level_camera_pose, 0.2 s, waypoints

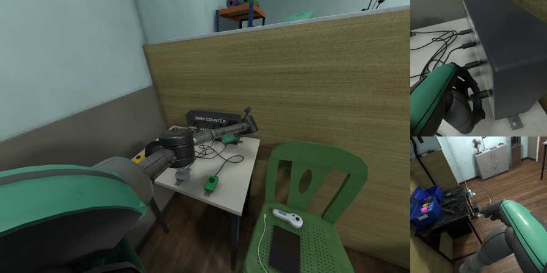R 585 44 -188, 69 59 43, 55 -4 -83, 96, tips 15 -12 123, 21 106 124, 4 106 125, -13 107 122, -28 104 102. L 94 463 648, 16 89 43, 94 -1 -34, 0, tips 15 -37 105, 18 -59 108, 6 -45 63, -10 -42 56, -22 -41 51. Base. Head 42 27. Camera 499, -5 54 84, 100 10 0
R646511203569559543555496417096t500500500i500500500m500500500r500500500l500500500 L524616412516589543594499466000t500500500i500500500m500500500r500500500l500500500 B500500500 E500500

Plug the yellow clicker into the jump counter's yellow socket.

L524616412517589543594499465000t500501500i500499500m500500501r500501501
